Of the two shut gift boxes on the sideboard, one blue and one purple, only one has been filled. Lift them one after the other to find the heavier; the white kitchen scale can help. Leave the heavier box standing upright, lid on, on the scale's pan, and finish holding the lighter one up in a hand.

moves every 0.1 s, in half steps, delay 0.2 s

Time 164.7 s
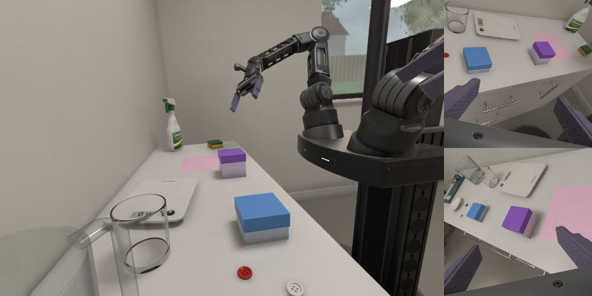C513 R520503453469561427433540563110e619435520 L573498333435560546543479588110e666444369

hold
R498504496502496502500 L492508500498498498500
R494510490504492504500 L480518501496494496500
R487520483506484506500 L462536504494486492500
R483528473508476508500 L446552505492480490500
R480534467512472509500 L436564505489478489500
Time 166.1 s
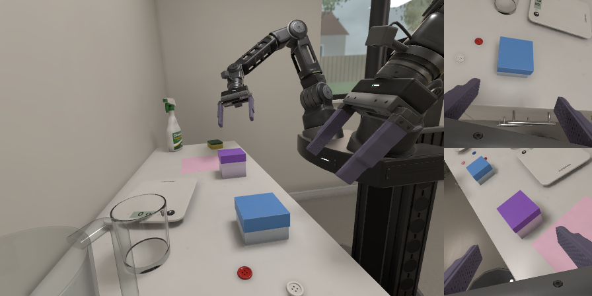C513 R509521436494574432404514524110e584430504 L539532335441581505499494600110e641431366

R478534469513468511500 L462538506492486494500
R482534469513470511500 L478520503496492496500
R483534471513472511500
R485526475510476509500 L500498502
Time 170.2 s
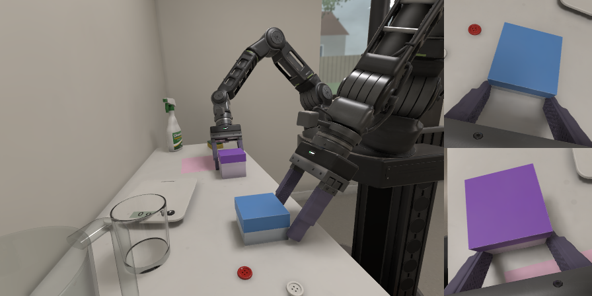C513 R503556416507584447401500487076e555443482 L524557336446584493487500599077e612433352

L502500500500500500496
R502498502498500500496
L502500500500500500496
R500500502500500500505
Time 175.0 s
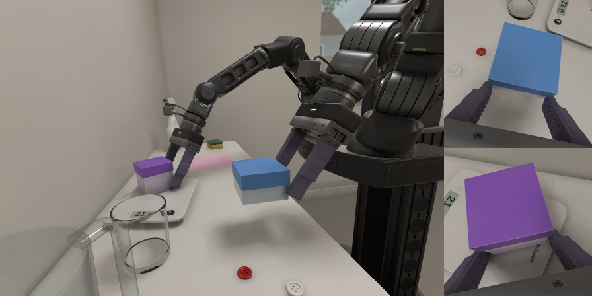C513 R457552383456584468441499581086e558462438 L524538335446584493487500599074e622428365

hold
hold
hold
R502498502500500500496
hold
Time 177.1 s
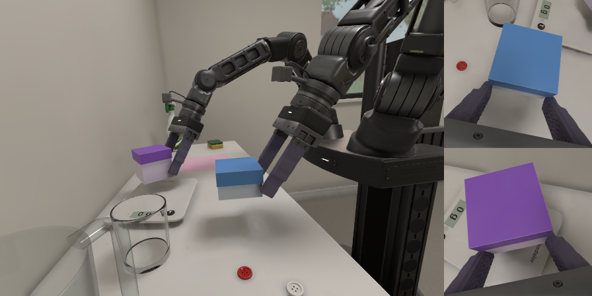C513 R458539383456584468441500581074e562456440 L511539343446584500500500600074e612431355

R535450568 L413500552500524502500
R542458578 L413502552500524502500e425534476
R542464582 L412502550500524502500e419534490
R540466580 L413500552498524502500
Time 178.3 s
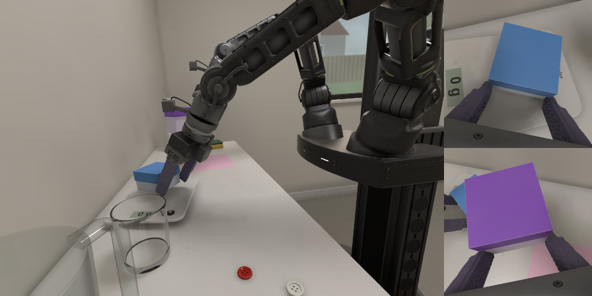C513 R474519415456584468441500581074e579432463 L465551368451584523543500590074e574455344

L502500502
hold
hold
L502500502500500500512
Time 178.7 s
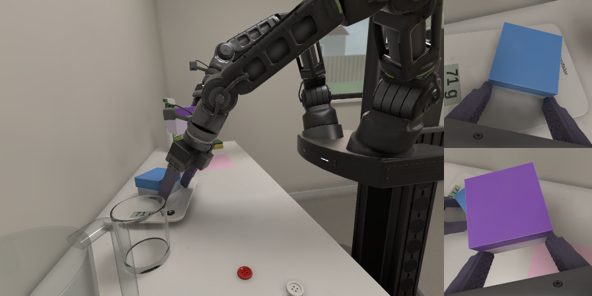C513 R474519415456584468441500581074e579432463 L465552367451584523543500590074e573455344

hold
hold
hold
hold
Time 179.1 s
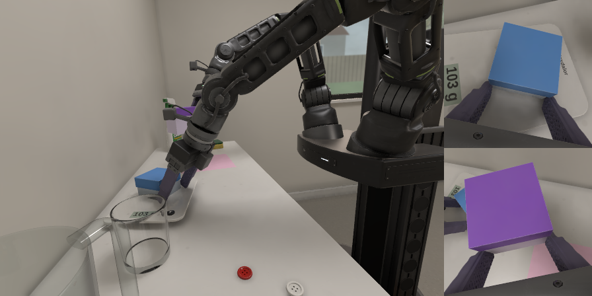C513 R474519415456584468441500581074e579433463 L465552367451584523543500590080e573455344

hold
L506492500498500500505
L516480495
L527462489500500500506
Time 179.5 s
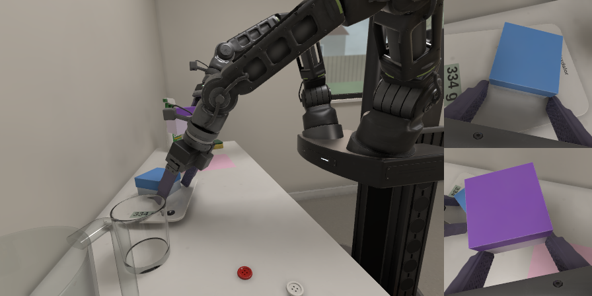C513 R474519415456584468441500581074e579433463 L465552367451584523543500590090e574455344

L541446484e548472490
L547432482500500500506
L549422477
L549418477500500500505
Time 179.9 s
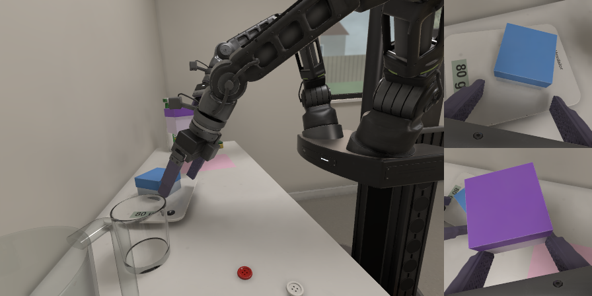C513 R474519415456584468441500581074e579433463 L472544364451584523543500590101e584448343

L549420479
L543432484
L531450488
L518470495
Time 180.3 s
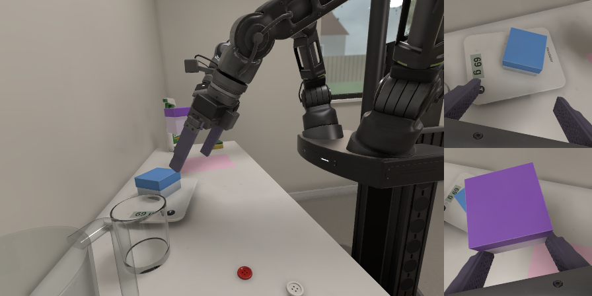C513 R474519415456584468441500581074e579433463 L482527359450584523542501591108e597439346

L508486500
hold
hold
hold
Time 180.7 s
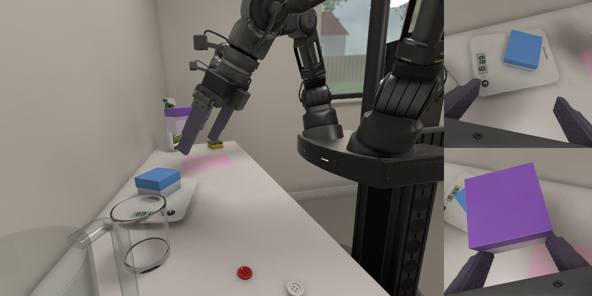C513 R474519415456584468441500581074e579433463 L485521358450584523543501590108e600438348

hold
hold
hold
hold
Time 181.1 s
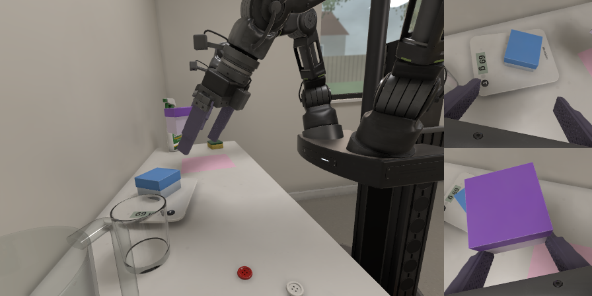C513 R474519415456584468441500581074e579433463 L485521358451584523543500590108e600438347

hold
hold
hold
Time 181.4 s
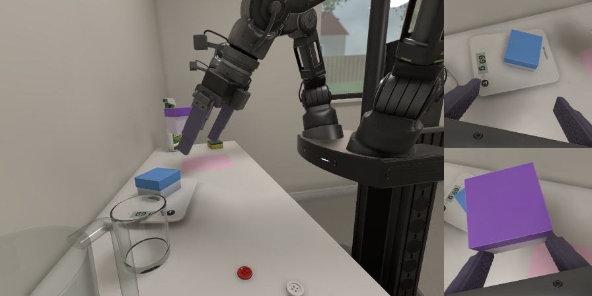C513 R474519415456584468441500581074e579433463 L485521358451584523543500590108e600438347

hold
hold
hold
hold
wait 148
done
